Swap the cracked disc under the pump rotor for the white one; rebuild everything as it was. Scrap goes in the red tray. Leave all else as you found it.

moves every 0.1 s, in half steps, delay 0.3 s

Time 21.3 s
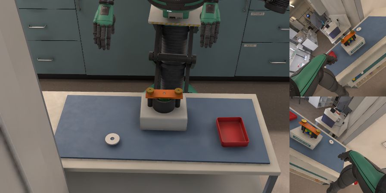C541 R468684551500600499488499401096t515488623i521606624m504606625r487607622l472604602e426627649 L564684556500600499512501599096t515512623i521394624m504394625r487393622l472396602e647665595

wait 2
Ri501500500r500489501l500498501
Ri502500500m501500500r500458494l502476507
Ri502500500m502500500r502437467l506446496
Rm502500500r503450448l507439468
Rl505462455
Rl501489465
Rl500500486
Rr500501495l501500495
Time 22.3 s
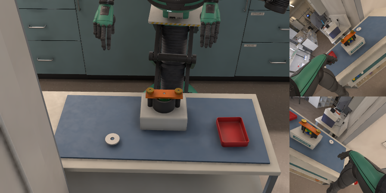C541 R468684552500600499488499401096t515488623i523605624m506606625r489543590l477549597e426627649 L564684556500600499512501599096t515512623i521394624m504394625r487393622l472396602e647665595

Rl501501497
Rr500500498l501500498 Li501500500r500511501l500502501
Rr500500499l500501499 Li502500500m501500500r500542494l502524507
Li502500500m502500500r502563467l506554496
Lr503550448l507561468
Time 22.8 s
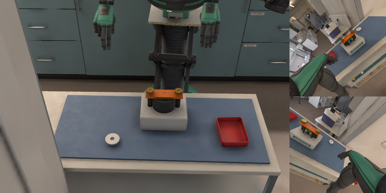C541 R468684552500600499488499401096t515488623i523606624m506606625r490540567l479538561e426627649 L564684556500600499512501599096t515512623i521394624m504394625r487393622l472396602e647665595

Ll505538455
Ll501510466
Ll500499484
Lr500499495l500499494
B502499501
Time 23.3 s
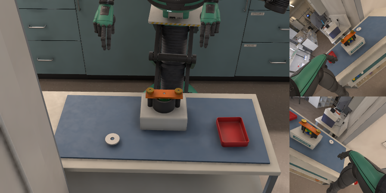C541 R468684552500600499488499401096t515488623i523606624m506606625r490540566l479539560e426627649 L564684556500600499512501599096t515512623i523394624m506394625r490460575l479462576e647665595

B507495502
Lr500500499 B513490504
B520485505
B526482507
B531478509
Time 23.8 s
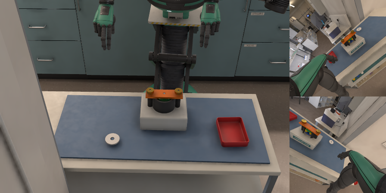C541 R468684551500600499488499401096t515488623i523606624m506606625r490540566l479539560e426626648 L564684555500600499512501599096t515512623i523394624m506394625r490459566l479461560e647665595

B535475511
B538473511
B540472511
L499500499 B541471511
B540472512
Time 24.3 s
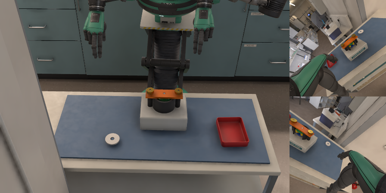C541 R460684536500600499491499400096t515488623i523606624m506606625r490540566l479539560e414627632 L556684543500600499509501600096t515512623i523394624m506394625r490460566l479461560e637665585

B538473511
B535475510
B531478509
B526482508
B521485506
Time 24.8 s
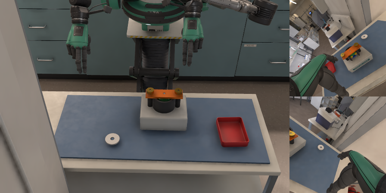C541 R448684512500600499495499400096t515488623i523606624m506606625r490540566l479539560e399627607 L543685524500600499505501600096t515512623i523394624m506394625r490460566l479461560e623665570

B514490504
B507495502
R503496506
hold
hold
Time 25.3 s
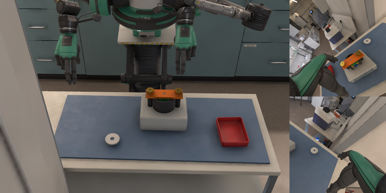C541 R441685498500600500498500400096t515488623i523606624m506606625r490540566l479539560e390626592 L536685512500600500502500600096t515512623i523394624m506394625r490460566l479461560e615665560

hold
hold
hold
hold
hold
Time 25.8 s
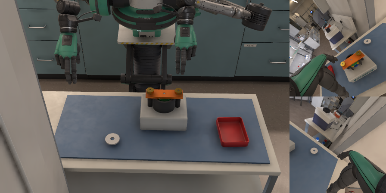C541 R441684498500600499498499400096t515488623i523606624m506606625r490540566l479539560e390626591 L536684512500600499502501600096t515512623i523394624m506394625r490460566l479461560e615665560

R499498501
R492498500500502500500
R477496500499506499500
R465492502499508499500
R453488505496510499500e485512527
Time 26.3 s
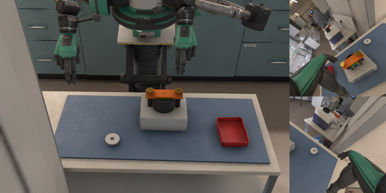C541 R441684498500600499498499400096t515488623i523606624m506606625r490540566l479539560e389627591 L536684512500600499502501600096t515512623i523394624m506394625r490460566l479461560e615665560

R442488505496514499500e482514536
R434488508496516496500e480524539
R430494513498516493500e475538540
R430498516498516493500e474546539
R434506517498518490500e475552537
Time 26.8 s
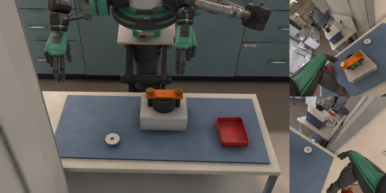C541 R431682499501600496489497401096t515488623i523606624m506606625r490540566l479539560e386630597 L536684512500600499502501600096t515512623i523394624m506394625r490460566l479461560e615665560

R442512517498516487500e477560533
R455520515501512487500e479568522
R472524509501508487500e482574513
R490532504501502484500e487580502
R513534498502498483500e491578489
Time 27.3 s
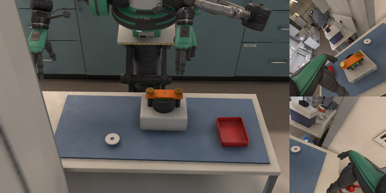C541 R413682502510599494474496404096t515488623i523606624m506606625r490540566l479539560e379643607 L536684512500600499502501600096t515512623i523394624m506394625r490460566l479461560e615665560

R534532491503492486500e498576470
R553530485503486489500e503574459
R573522479503482491500e512570442
R587514476503478494500e518558429
R598504475501474499500e522544425
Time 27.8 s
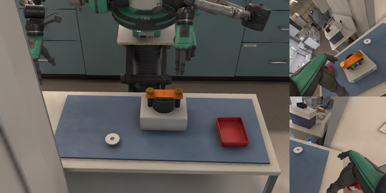C541 R412690503524597495472502404096t515488623i523606624m506606625r490540566l479539560e376664606 L536684512500600499502501600096t515512623i523394624m506394625r490460566l479461560e615665560

R604498478499472501500e527530423
R609488482497470506500e531516422
R607482486496470510500e534504421
R602478492496472513500e537492424
R595478497495474514500e537484433
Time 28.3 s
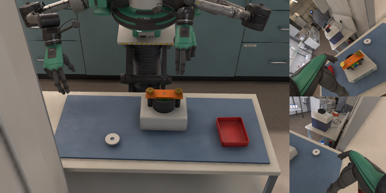C541 R435694497528596502493505400096t515488623i523606624m506606625r490540566l479539560e381678588 L536684512500600499502501600096t515512623i523394624m506394625r490460566l479461560e615665560

R585478498495476517500e536480440
R574480501493478519500e534476447
R562482504493482516500e530476457
R551484505495484514500e525476466
R540488505495488511500e521478473
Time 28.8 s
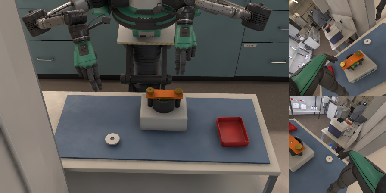C541 R461689495515599505518502402096t515488623i523606624m506606625r490540566l479539560e391675569 L536684512500600499502501600096t515512623i523394624m506394625r490460566l479461560e615665560

R528490505496492510500e515484481
R517492502496494507500e511490488
R509496503
R501500501
hold
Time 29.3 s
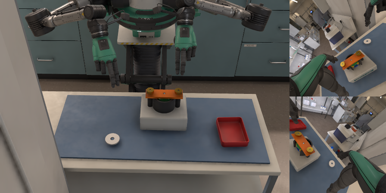C541 R473685496501600501530500405096t515488623i523606624m506606625r490540566l479539560e398670560 L536684512500600499502501600096t515512623i523394624m506394625r490460566l479461560e615665560

hold
R514500500t500505501i500491501m500494500 L528500494500494500500t500495501i501509501m500506500
R531498499t500511501i500486501m500489500 L556502485500488500500t500489501i501514501m500511500
R557498499t500511501i501486500m500488500 L573504481500486500500t500489501i500514500m500512500
R574500498t500513500i501489500m500488500 L573502481500488500500t500487500i500511500m500512500
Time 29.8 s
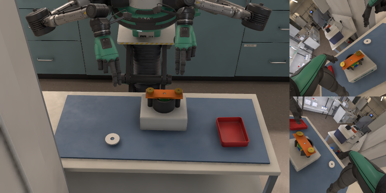C541 R474685496500600500531500405096t515488623i523606624m506606625r490540566l479539560e398669559 L536684512500600499502501600096t515512623i523394624m506394625r490460566l479461560e615665560

R582504498t500512500i500488500m500488500 L573502481500488500500t500488500i500512500m500512500
R583506497t500512500i500487500m500488500 L572504480500486500500t500488500i500513500m500512500
R581514497t500513500i500488500m500488500e559494465 L572502480500486500500t500487500i500512500m500512500
R576524498t500511500i500495500m500489500e553498471 L568502482500486500500t500489500i500505500m500511500
R566540500t500504500i500497500m500495500 L552502486500486500500t500496500i500503500m500505500
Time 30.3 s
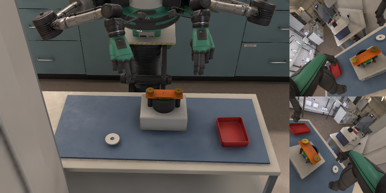C541 R489685496500600500531500405067t515505624i524585625m506589625r490540566l479539560e409669551 L554685508500600500491500600067t515495624i524415625m506411625r490460566l479461560e623665571

R554554499t500502500m500496500 L532502492500488500500t500498500m500504500
R531548499t500499500m500499500 L513498495500492500500t500501500m500501500
R513536501t500509499i499495500m500495499r500500498l500500499 L503498500t500491499i499505500m500505499r500500499l500500498
R503520503t500502500i500499500m500499500r500500499 Lt500498500i500501500m501501500r499500500l500500499
R500508500t500507499i500497499m500496499 Lt500493499i500503499m500504499r500500499
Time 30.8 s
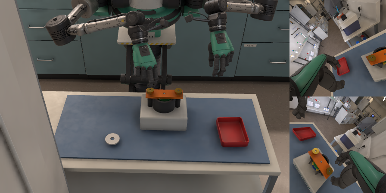C541 R508694495500600500531500405042t515517624i524574625m506575625r490540566l479539560e422670544 L569686504499600500479500598042t515483624i524426625m506425625r490460566l479461560e627665579

Rt500498500i500502500m500501500r500500501 Lt500502500i500498500m500499500r500500501
R500502500l500500501 Li500498500
hold
hold
hold
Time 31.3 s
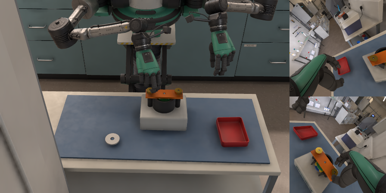C541 R510699495500600500531500405033t515523624i524571625m506571625r490540565l479539559e423673544 L569686504500600500478500598033t515477624i523429625m506429625r490460566l478461559e627665579

R493502502500502500500
R489508500500504500500
R489514500
R496518502
R500518500
R496518502
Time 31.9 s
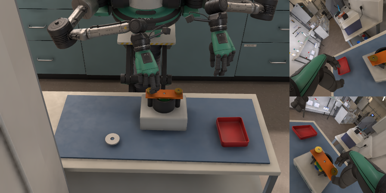C541 R508700495500600500530500405037t515521624i523573625m506573625r490540566l479539560e422674544 L569686504500600500478500598038t515479624i523427625m506427625r490460566l478461559e627665579

R473512513
R461504526
R506498534e496496502
R563498530e546492478
R572498491i500489499
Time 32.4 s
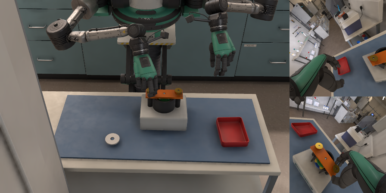C541 R506705496500600500530500404038t515521624i523573625m506573625r490540566l479539560e419676546 L569686504499600500478500598038t515479624i523427625m506427625r490460566l478461559e627665579

R543500452i500491499
R475498440i500499500m501496500
R424498461
R425500511m501500500
R463500553t493507500m500501500e454500522
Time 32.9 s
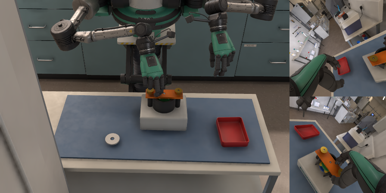C541 R513704495500600500530501404038t515520624i523572625m506574625r490540566l479539560e426675543 L569686504500600500478500598038t515479624i523427625m506427625r490460566l478461559e627665579

R530500564t498503500
R577496541t500501500
R582498495
R544498454i501491499m501493499
R473498441i500498500m500496499 L500498503
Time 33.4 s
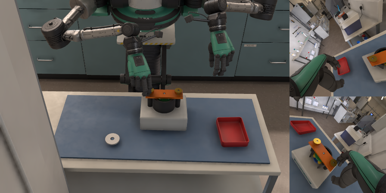C541 R503704498500600499528499404041t514521624i522580626m507573625r490540566l479539560e417676547 L568686504500600500478500598038t515479624i523427625m506427625r490460566l478461559e627665579

R423500459i500501500e448498519
R425500509e435500527
R463498553t493506499i500501500e454502522
R531498566t498502500e507502498
R579498542e555498475
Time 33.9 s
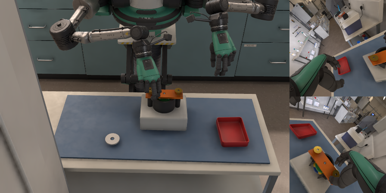C541 R507704491500600501530501405043t521515625i524572625m506573625r490540566l479539560e422675545 L570686504499600500478500598038t515479624i523427625m506427625r490460566l478461559e627665579

R582500495t501500500i501493499e567496470
R544500454i501492499e546496481
R473496438i500498500e493496502
R424498461e450500521
R425500511i500501500
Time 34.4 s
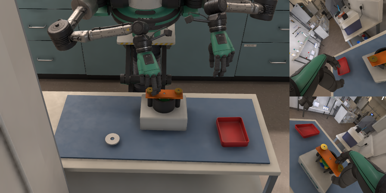C541 R512705499500600500529500404040t514520624i523575625m506576626r490540566l479539560e424675543 L569686503500600500478500598038t515479624i523427625m506427625r490460566l478461559e627665579

R463498553t493507499
R531502563t498502500
R577498541t500501500
R582500495i501493499
R544498454t501500500i500492500e545490479
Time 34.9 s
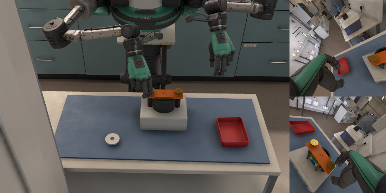C541 R501704496500600500530500404038t515520624i524573625m506573625r490540566l479539560e416676547 L568686504500600500478500598038t515479624i523427625m506427625r490460566l478461559e627665579

R475496440i500498500e492490500
R424498461
R425500511i500501500
R461500552t493507499
R531500563t498502500
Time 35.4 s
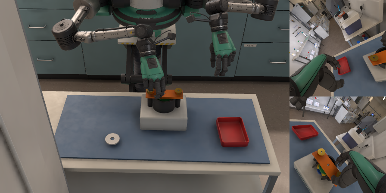C541 R512704492500600501530501405039t517519624i524572625m506573625r490540566l479539560e425675543 L570686504499600500478500598038t515479624i523427625m506427625r490460566l478461559e627665579

R579498542
R582500495i501493499e567492470
R544500454i500492499e546488481
R475496440i500498500
R424498461
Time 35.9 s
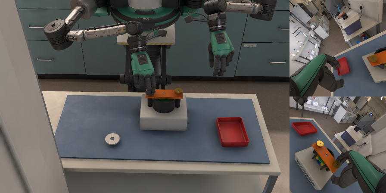C541 R507704499500600499528499404044t514520624i524580626m505579626r490540566l479539560e421676545 L568686503500600500478500598038t515479624i523427625m506427625r490460566l478461559e627665579

R425500511i500501500
R463500553t495507499i500501500
R531500563t499502499
R579498539e553494473
R582498495i501493499
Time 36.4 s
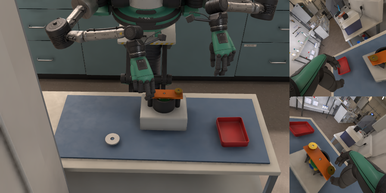C541 R503704492500600500529500404040t516518625i524573625m506573625r490540566l479539560e418675546 L569686504500600500478500598038t515479624i523427625m506427625r490460566l478461559e627665579

R546500455i501492499
R475498440i500498500
R427500458t500500501
R450500497
R502500527t494508500i500501500
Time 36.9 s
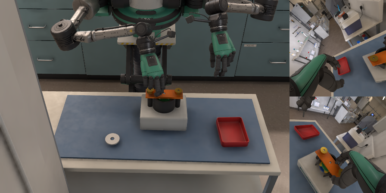C541 R514704495500600500529500404038t515521624i524573625m506574625r490540566l479539560e426675543 L570686504499600500478500598038t515479624i523427625m506427625r490460566l478461559e627665579

R526502531t499503499
hold
Rt500499500
hold
hold
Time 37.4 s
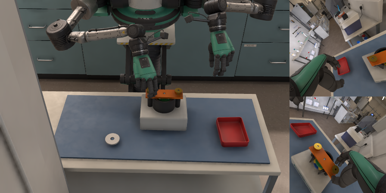C541 R507704495500600500530500404037t515521624i524573625m506573625r490540566l479539560e421676545 L569686504500600500478500598038t515479624i523427625m506427625r490460566l478461559e627665579

hold
R475498515e472494512
R461498529
R505498535
R560498530i499494500
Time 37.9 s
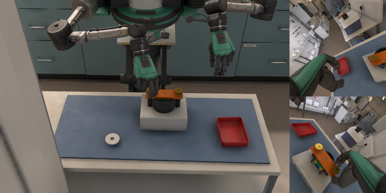C541 R508704495500600500530500405038t515520624i524574625m506573625r490540566l479539560e422676545 L569686504500600500478500598038t515479624i523427625m506427625r490460566l478461559e627665579

R572498491i500488499
R544500454i500491499
R475498440i500498500m501496499
R423498459i500501500e447496521
R425500511i500502500
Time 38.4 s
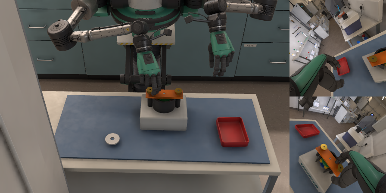C541 R512704499500600500529500404041t515520624i524574625m506577626r490540566l479539560e424675543 L568686503500600500478500598038t515479624i523427625m506427625r490460566l478461559e627665579

R463500553t495507499
R531500563m500501501
R577498541t500501500
R581500497i501493500
R544500454i500492500m501493498e546490481
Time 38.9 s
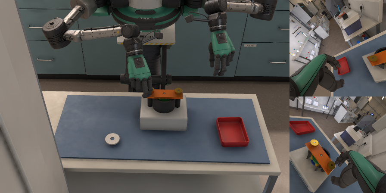C541 R501704496500600500530500404038t515520624i524573625m507573625r490540566l479539560e416675547 L568686504500600500478500598038t515479624i523427625m506427625r490460566l478461559e627665579

R475496440i500498500
R423498459i500501500
R424500510i500501500
R461500552t494507499
R531500566t499502500m500500501
